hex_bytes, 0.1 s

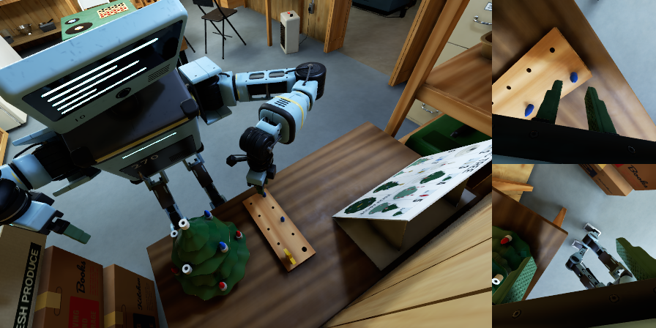R -485 448 193, -1 100 0, -97 -1 24, 110. L -27 640 402, 0 100 -1, 36 0 93, 32. Base. Camera 727, -10 78 61, 99 13 0

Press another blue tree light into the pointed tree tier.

800800800800800800000800800800800800800B4E800800800
